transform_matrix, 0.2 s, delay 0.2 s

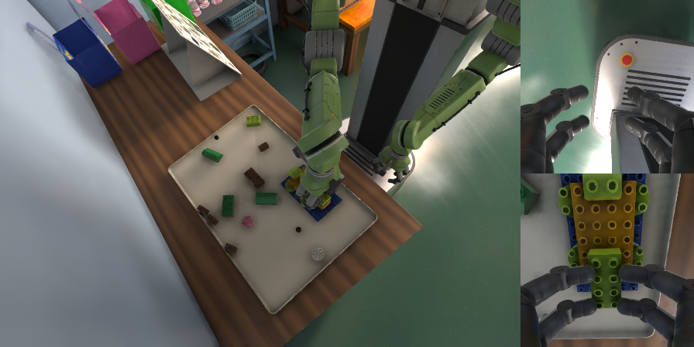R 437 154 822, 0 1 -100, -100 0 0, 21, tips 19 -18 130, 18 19 131, -18 17 129, -18 -19 130. L 125 193 559, 0 0 -100, 11 -99 0, 40, tips 18 28 146, 18 -28 146, -18 -28 146, -18 28 146. Base. Camera 640 332 1516, -15 -43 -89, -77 62 -17
right matrix: -0.002 -1.000 0.001 0.437 -1.000 0.002 0.014 0.154 -0.014 -0.001 -1.000 0.822; gripper: 0.021; thumb: 0.019 -0.018 0.130; index: 0.018 0.019 0.131; middle: -0.018 0.017 0.129; ring: -0.018 -0.019 0.130
left matrix: 0.994 0.110 -0.001 0.125 0.110 -0.994 -0.003 0.193 -0.001 0.003 -1.000 0.559; gripper: 0.040; thumb: 0.018 0.028 0.146; index: 0.018 -0.028 0.146; middle: -0.018 -0.028 0.146; ring: -0.018 0.028 0.146
base: 0.000 0.000 0.000

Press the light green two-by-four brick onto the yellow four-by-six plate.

right matrix: -0.010 -1.000 0.008 0.436 -1.000 0.010 0.026 0.154 -0.026 -0.008 -1.000 0.816; gripper: 0.006; thumb: 0.019 -0.012 0.126; index: 0.018 0.007 0.125; middle: -0.018 0.009 0.126; ring: -0.018 -0.009 0.125
left matrix: 0.994 0.110 -0.001 0.125 0.110 -0.994 -0.002 0.193 -0.001 0.002 -1.000 0.559
